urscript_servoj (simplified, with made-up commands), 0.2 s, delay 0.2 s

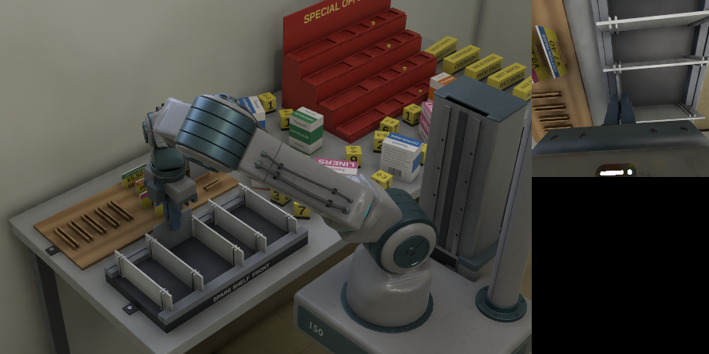R joints 24 49 -66 114 55 57 62, 198 -437 77, -1 0 -100, 1 100 0, 3. Torso joints 544. Base. Camera 965 611 1115, -57 -58 -58, -72 70 0
servoj([0.4212, 0.8568, -1.1530, 1.9890, 0.9655, 0.9869, 1.0857])
rq_move(248)
set_torso([0.544])
set_base([0.000, 0.000, 0.0000])

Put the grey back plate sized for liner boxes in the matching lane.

servoj([0.4280, 0.8595, -1.1446, 1.9889, 0.9712, 0.9846, 1.0813])
rq_move(255)
set_base([0.000, 0.000, 0.0004])
